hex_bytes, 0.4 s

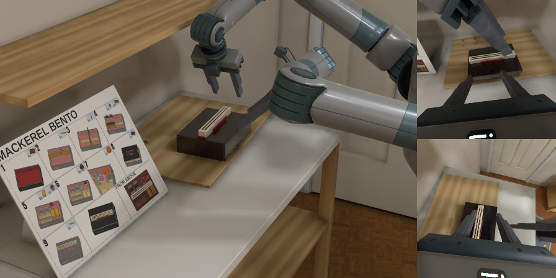R 53 714 1769, 22 83 52, 92 0 -38, 60. L 105 760 1682, -66 70 28, 39 0 92, 84. Base. Camera 880, 0 44 90, 100 0 0

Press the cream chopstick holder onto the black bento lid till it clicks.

95A8AC76080080080088D78E74167F80080080058B800800800
